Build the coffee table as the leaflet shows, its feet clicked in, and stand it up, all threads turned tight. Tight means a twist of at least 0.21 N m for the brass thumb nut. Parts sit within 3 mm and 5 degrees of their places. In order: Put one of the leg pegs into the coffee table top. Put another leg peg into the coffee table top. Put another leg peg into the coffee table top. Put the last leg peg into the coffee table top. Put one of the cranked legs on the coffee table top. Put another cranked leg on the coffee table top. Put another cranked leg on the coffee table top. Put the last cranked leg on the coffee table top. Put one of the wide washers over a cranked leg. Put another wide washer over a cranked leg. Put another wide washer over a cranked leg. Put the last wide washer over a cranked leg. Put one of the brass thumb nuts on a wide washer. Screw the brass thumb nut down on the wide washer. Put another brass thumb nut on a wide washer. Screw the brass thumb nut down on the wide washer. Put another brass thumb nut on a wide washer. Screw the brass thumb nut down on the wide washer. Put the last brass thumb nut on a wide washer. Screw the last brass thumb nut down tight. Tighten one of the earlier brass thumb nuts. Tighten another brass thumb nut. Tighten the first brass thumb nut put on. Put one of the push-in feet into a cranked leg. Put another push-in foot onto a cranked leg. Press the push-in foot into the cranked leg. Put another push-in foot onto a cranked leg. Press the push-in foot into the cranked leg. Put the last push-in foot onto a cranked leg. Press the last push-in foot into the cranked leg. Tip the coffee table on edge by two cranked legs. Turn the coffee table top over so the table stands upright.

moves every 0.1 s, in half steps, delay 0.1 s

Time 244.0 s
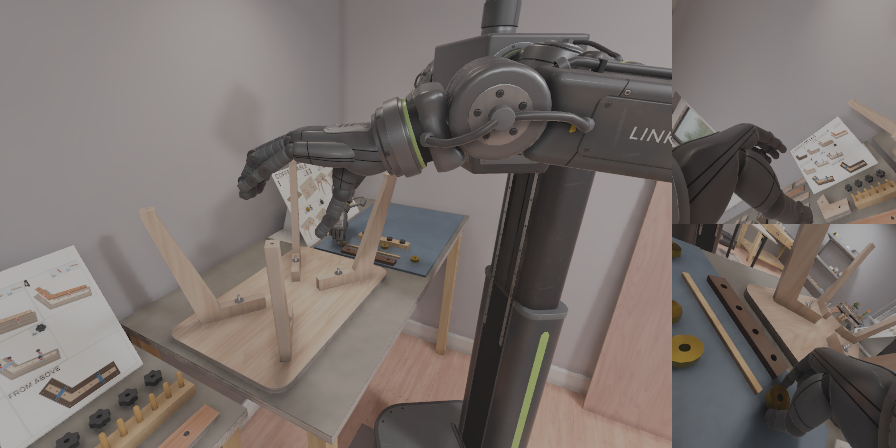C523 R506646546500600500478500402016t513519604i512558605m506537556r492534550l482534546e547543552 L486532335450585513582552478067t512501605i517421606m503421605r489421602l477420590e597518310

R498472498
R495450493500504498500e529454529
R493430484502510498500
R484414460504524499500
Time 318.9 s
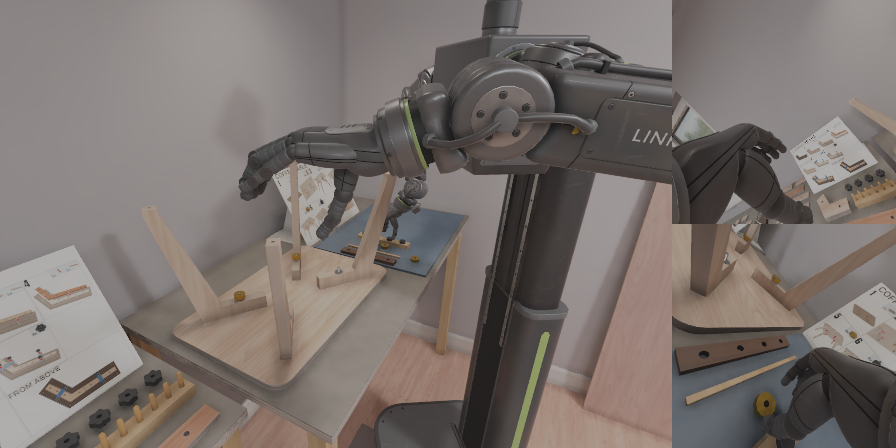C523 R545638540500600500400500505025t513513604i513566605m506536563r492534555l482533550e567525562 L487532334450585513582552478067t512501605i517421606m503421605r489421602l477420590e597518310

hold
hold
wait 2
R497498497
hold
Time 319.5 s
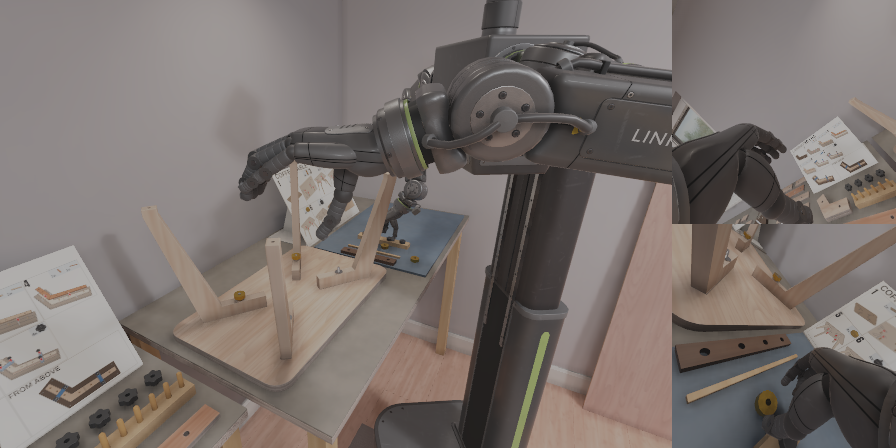C523 R545639540500600500400500505025t513513604i513566605m506536563r492534555l482533550e567525562 L487532334450585513582552478067t512501605i517421606m503421605r489421602l477420590e597518310

hold
hold
R495514495e497510497
R495528495
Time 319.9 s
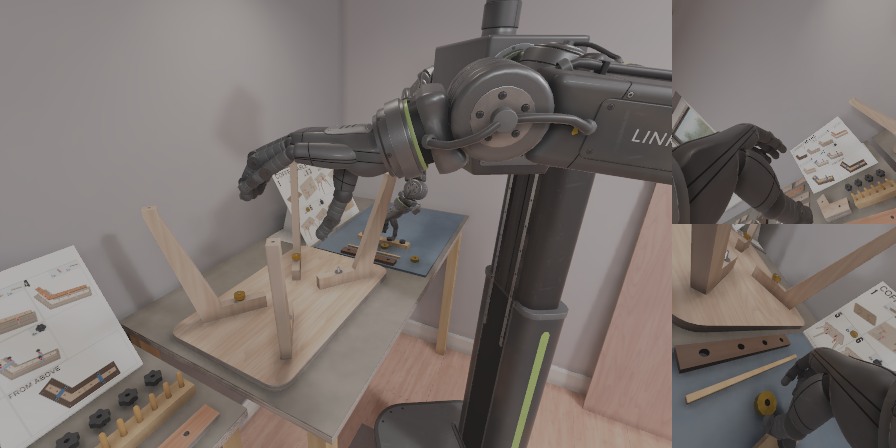C523 R545639540500600500400500505025t513513604i513566605m506536563r492534555l482533550e567525562 L487532334450585513582552478067t512501605i517421606m503421605r489421602l477420590e597518310

R495538495
R497540495
R498528498
R498516498
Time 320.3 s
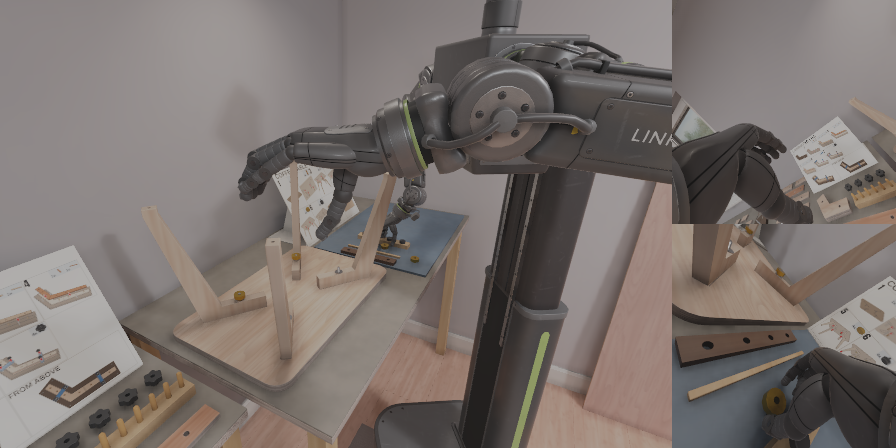C523 R544644539500600500400500506025t513513604i513566605m506536563r492534555l482533550e567530560 L487532334450585513582552478067t512501605i517421606m503421605r489421602l477420590e597518310

hold
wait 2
Rt500503500i500498500
Rt500505500i500495500
Rt500505500
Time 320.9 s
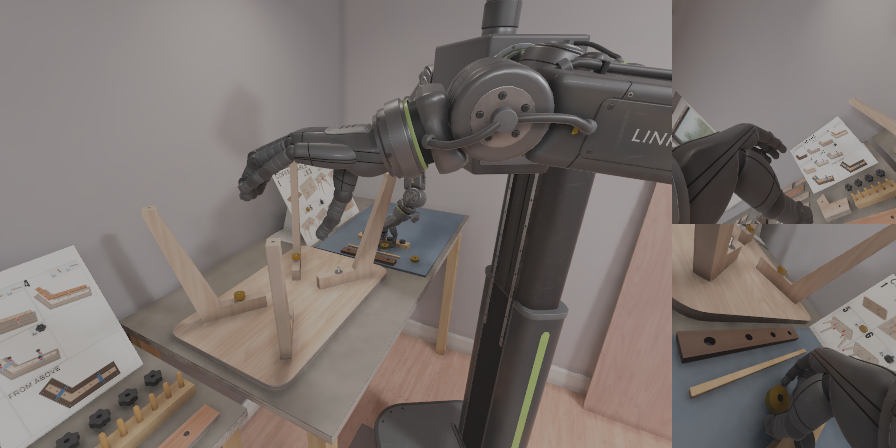C523 R545646539500600500400500505024t513514605i513565605m506536563r492534555l482533550e568532560 L487532334450585513582552478067t512501605i517421606m503421605r489421602l477420590e597518310

Rt500505500i500496500
Rt500504500i500496500
Rt500504500i500496500
Rt500504500i500496500
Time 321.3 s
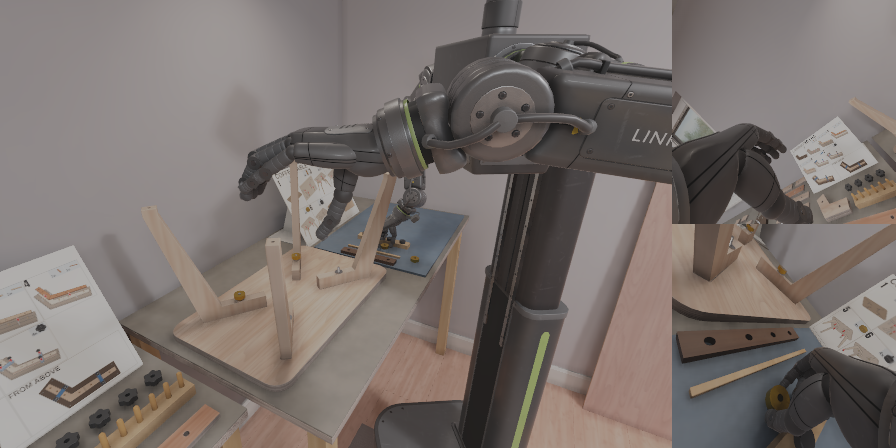C523 R545646539500600500400500505015t513520605i513559605m506536563r492534555l482533550e568532560 L487532334450585513582552478067t512501605i517421606m503421605r489421602l477420590e597518310

Rt499500500i500501500
Rt500504499i500496499m500500499
Rt501509498i501491498m500500497r500500498l500501498
Rt501512497i501488497l501500498
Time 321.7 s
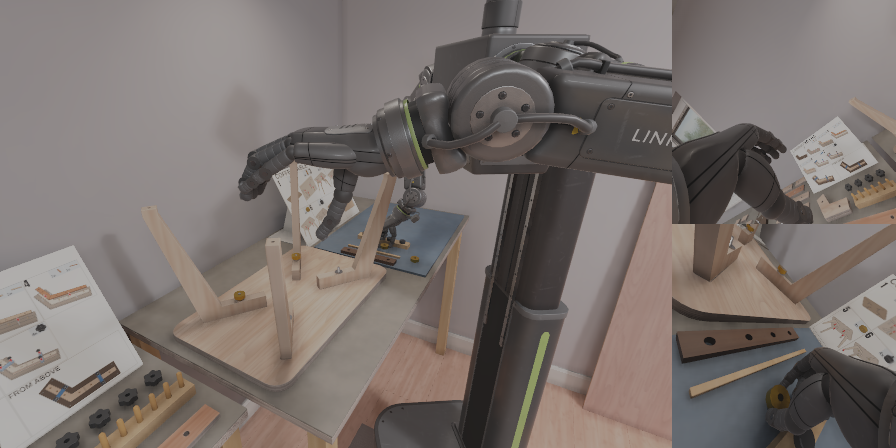C523 R545646539500600500400500505013t513521604i513558605m506536562r492534555l482533549e568532560 L487532334450585513582552478067t512501605i517421606m503421605r489421602l477420590e597518310

Rm500500497r500500497l501500498
Rt501512497m500500497l501500498
Rr500500498l500500498
Rm500500497r500500498l500500498
Rr500500498l500500498
hold
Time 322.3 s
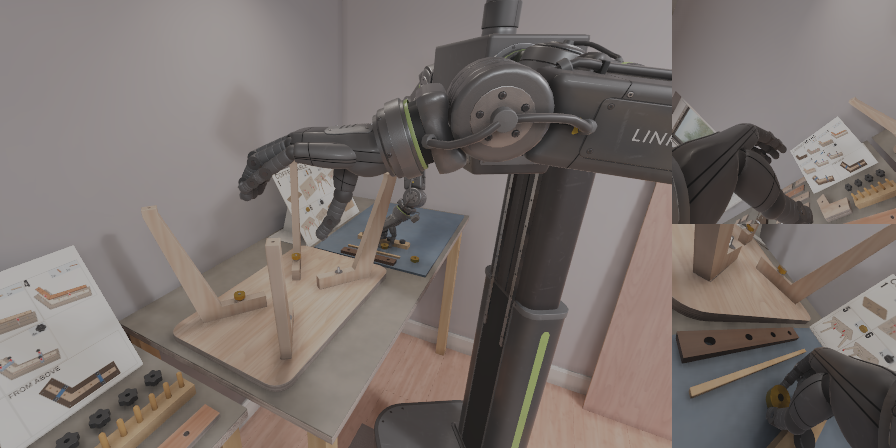C523 R545646539500600500400500505013t513522604i512557605m506537557r492533551l482533546e568532560 L487532334450585513582552478067t512501605i517421606m503421605r489421602l477420590e597518310

R497490495i502489497m500500498r500500498l500501498
R497472495
R491452494498498500500
R479438491m500501498r500501499l500501499
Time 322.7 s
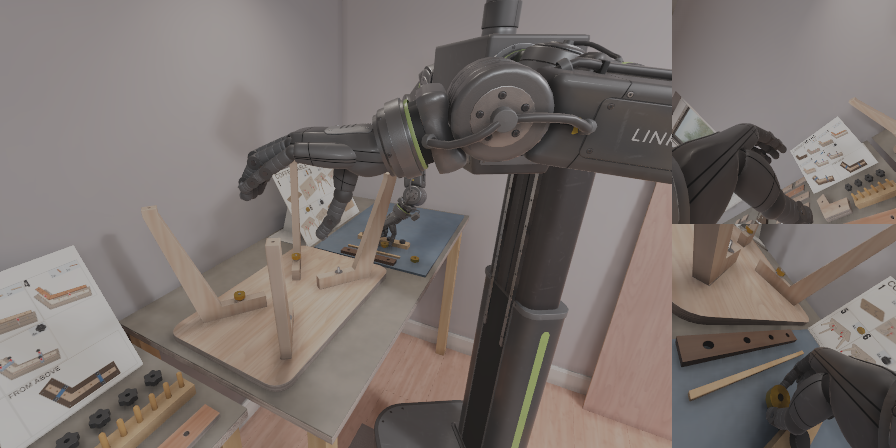C523 R545643539500600500400500505013t513522604i513557605m506537555r492533549l482534544e567530560 L487532334450585513582552478067t512501605i517421606m503421605r489421602l477420590e597518310

R451432481495492503500
R413432469492486507500
R383434456490480510500
R368438447489476512500r500501499
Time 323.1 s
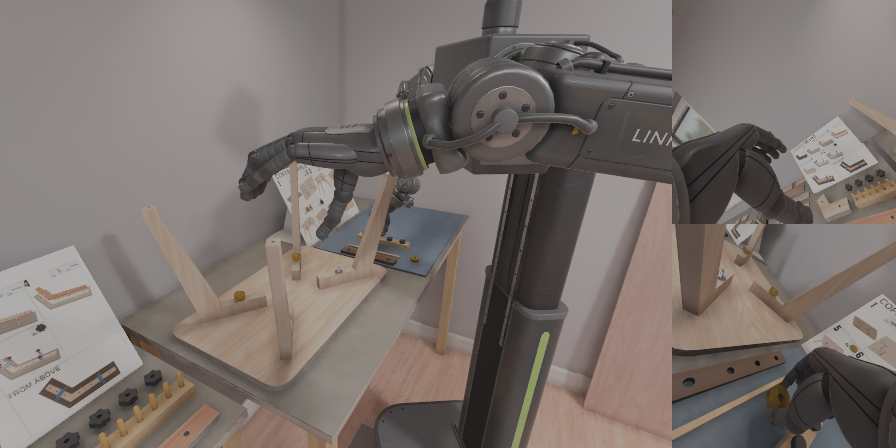C523 R535631536498600497400498500013t513522604i513557605m506538553r492534548l482535543e564520563 L487532334449585513582552478067t512501605i517421606m503421605r489421602l477420590e597518310

R364444438489476512500
R364452428489476512500
R367460416489476512500
R369468404491476512500
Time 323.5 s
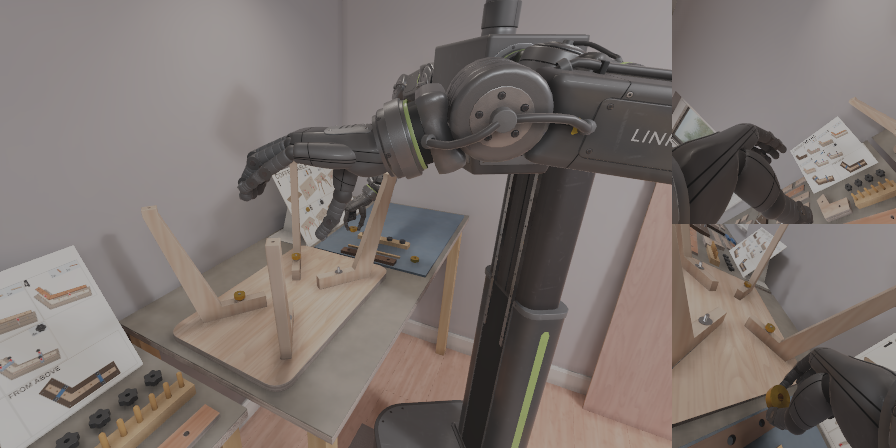C523 R513621526492599490401491486013t513522604i513557605m506538553r492535547l482535543e561517563 L487532334450585513582552478067t512501605i517421606m503421605r489421602l477420590e598518310

R378478394494476511500
R386488383496476509500
R398498376498476508500
R408506366499476506500
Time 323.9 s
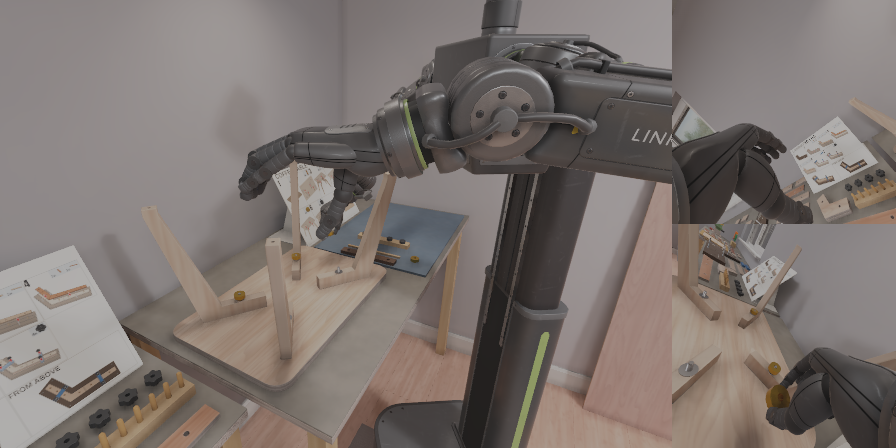C523 R491618506488598484406484471013t513522604i513557605m506538553r492535547l482535543e555531559 L487532334450585513582552478067t512501605i517421606m503421605r489421602l477420590e598518310

R420514360501476504500e427566458
R431518354503478503500
R440520352506478501500
R449518348509480498500
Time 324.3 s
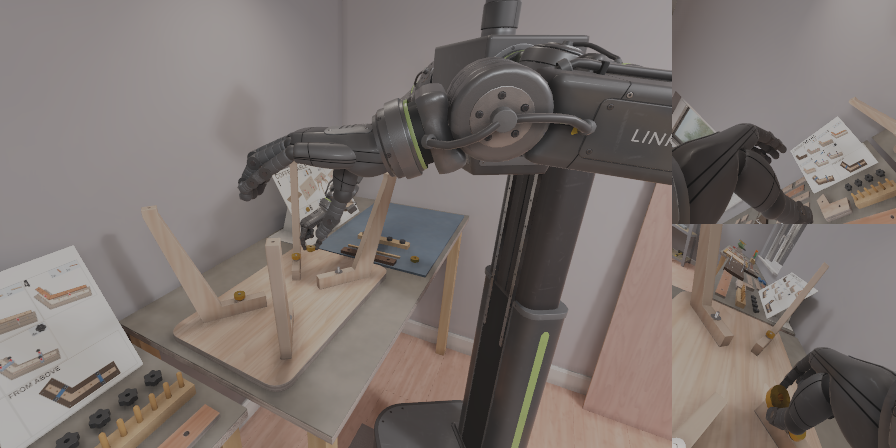C523 R480620485488598484410483459013t513522604i513557605m506538553r492535547l482535543e543542552 L487532334450585513582552478067t512501605i517421606m503421605r489421602l477420590e598519310

R455516347511480496500
R462512344513480495500e416534414
R468506344514480493500e415522408
R471500342516480493500e415512400
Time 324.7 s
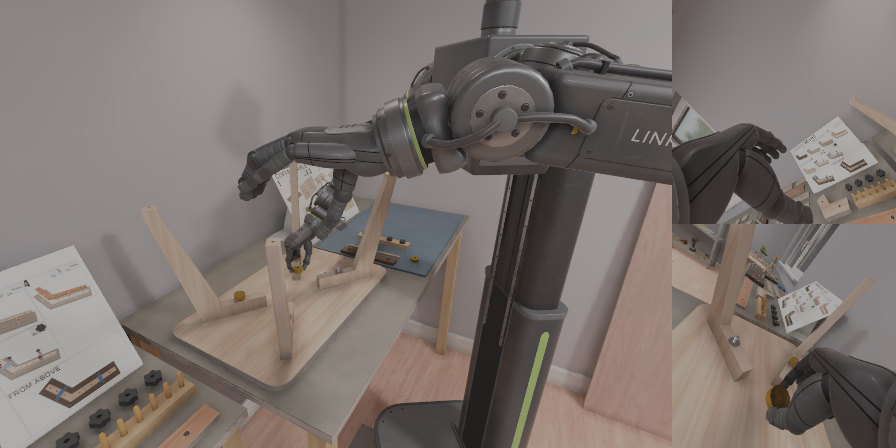C523 R473623459492599489416488448013t513522604i513557605m506538553r492535547l482535543e527552537 L487532334450585513582552478067t512501605i517421606m503421605r489421602l477420590e598519310

R476500347516480491500
R479504358514482491500
R485516388512486490500
R490530432
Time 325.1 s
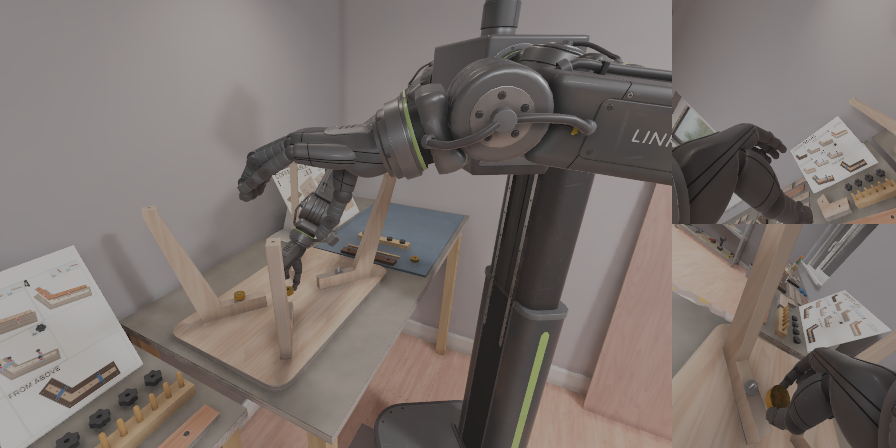C523 R469623432499600499422499437013t513522604i513557605m506538553r492535547l482535543e510555511 L486532334450585513583552478067t512501605i517421606m503421605r489421602l477420590e598518310

R494534470
hold
R497514497
R497506497
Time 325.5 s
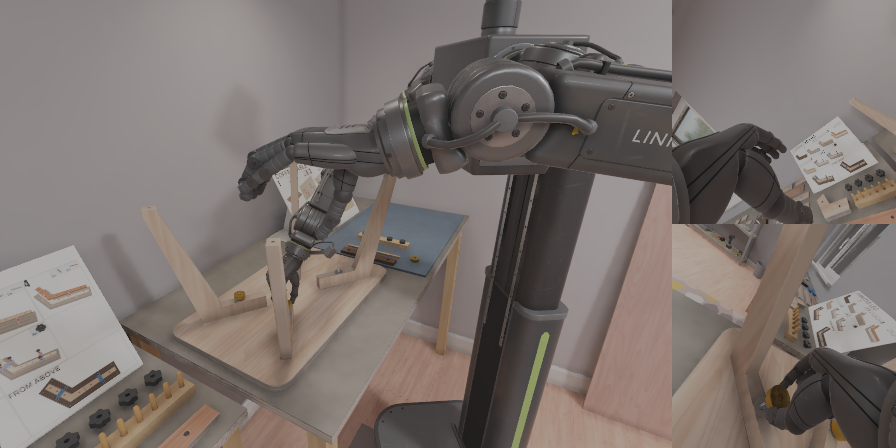C523 R469627428500600500423500436013t513522604i513557605m506538553r492535547l482535543e510556506 L487532334450585513582552478067t512501605i517421606m503421605r489421602l477420590e598518310

hold
hold
hold
hold
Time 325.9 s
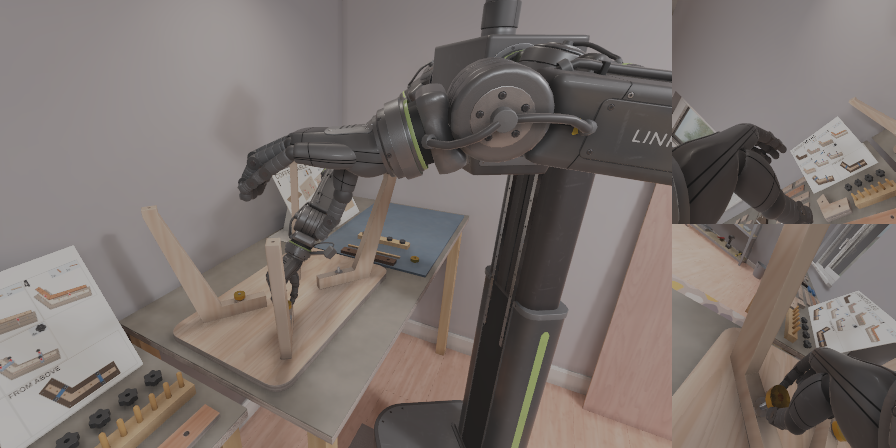C523 R469627428500600500423500436013t513522604i513557605m506538553r492535547l482535543e510556506 L487532334450585513582552478067t512501605i517421606m503421605r489421602l477420590e598518310

R496506499
hold
R497506497
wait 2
R498506498
R501510496
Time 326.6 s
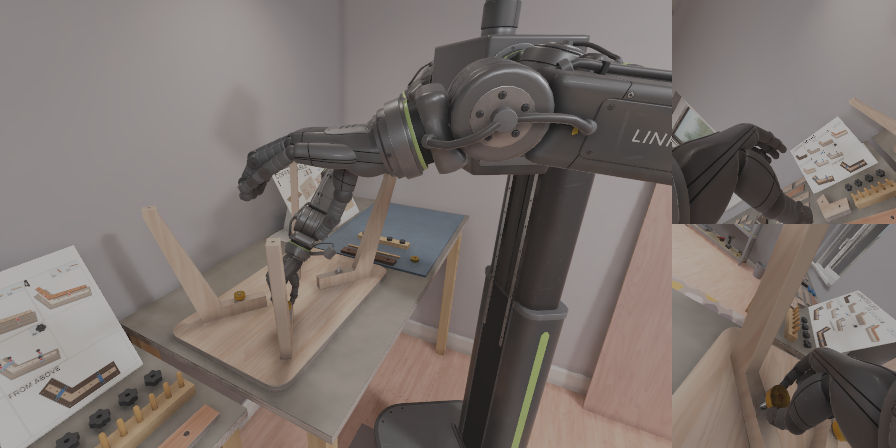C523 R468628428500600500423500436013t513522604i513557605m506538553r492535547l482535543e510556506 L487532334450585513582552478067t512501605i517421606m503421605r489421602l477420590e598518310

R501514496
R501514496
R498514498
R498512498
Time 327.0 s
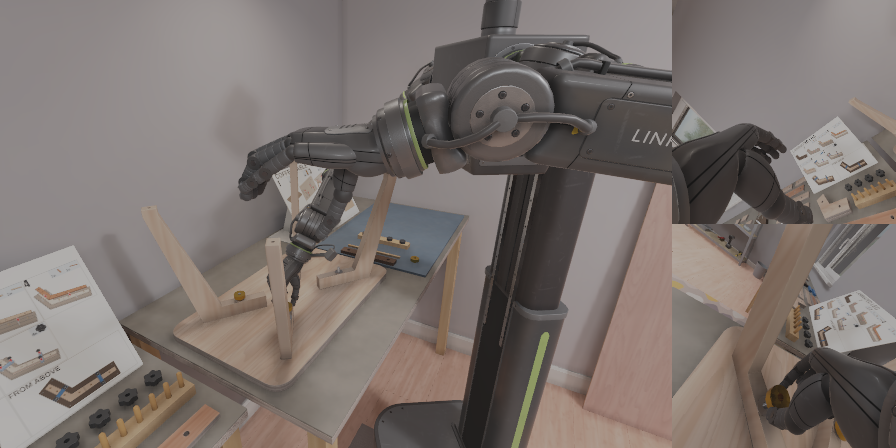C523 R469629428500600500423500436013t513522604i513557605m506538553r492535547l482535543e510557505 L487532334450585513582552478067t512501605i517421606m503421605r489421602l477420590e598518310

R497514497
R497516497
R496518499
R496518499
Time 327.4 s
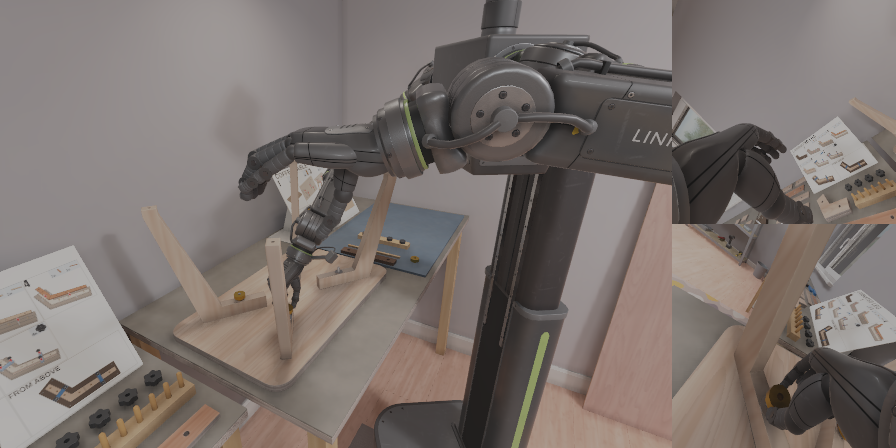C523 R469630428500600500423500436013t513522604i513557605m506538553r492535547l482535543e511558504 L487532334449585513582552478067t512501605i517421606m503421605r489421602l477420590e598518310

R497498497
hold
hold
hold
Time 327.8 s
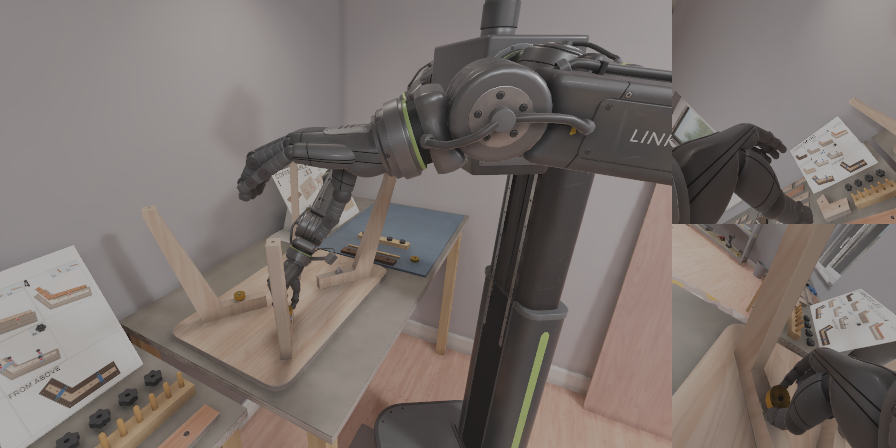C523 R469631428500600500423500436013t512522604i513557605m506538553r492535547l482535543e511558505 L486532334450585513582552478067t512501605i517421606m503421605r489421602l477420590e598518310

hold
hold
R494498499502498500500
R494492499
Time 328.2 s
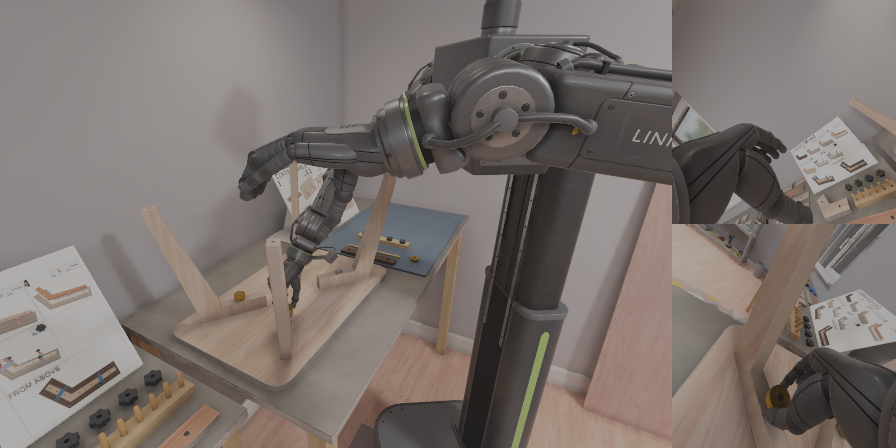C523 R469630428500600500423500436013t512522604i513557605m506538553r492535547l482535543e511558505 L487532334450585513582552478067t512501605i517421606m503421605r489421602l477420590e598518310

R496492499
hold
hold
R497502497
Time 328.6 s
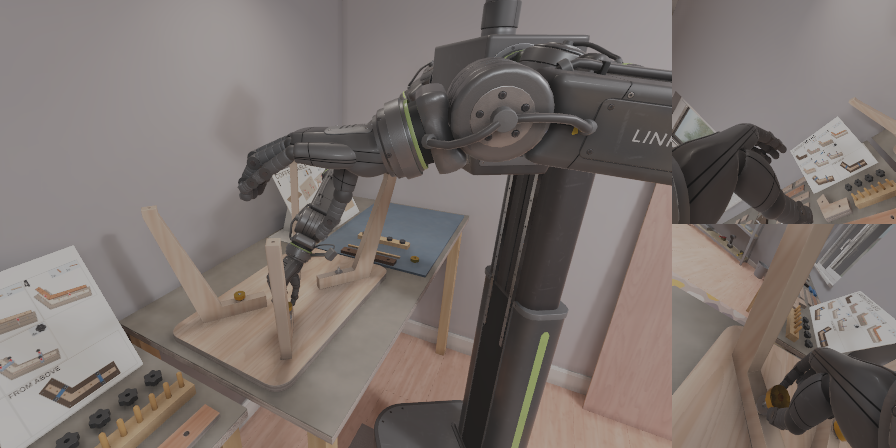C523 R469629428500600501424500436013t512522604i513557605m506538553r492535547l482535543e510557505 L487532334450585513582552478067t512501605i517421606m503421605r489421602l477420590e598518310

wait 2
R497506497
hold
R497510495
R497510495
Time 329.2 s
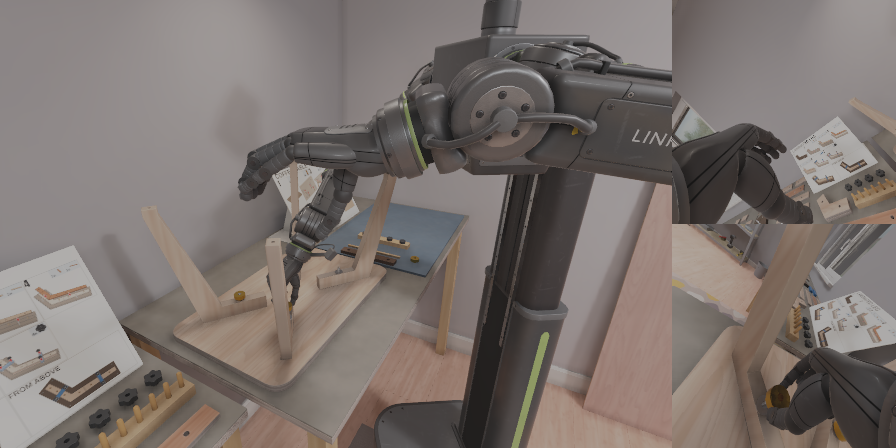C523 R469629428500600501424500435013t512522604i513557605m506538553r492535547l482535543e510557505 L487532334450585513582552478067t512501605i517421606m503421605r489421602l477420590e598518310

R498512498
R498512498
R496514499
R497516497
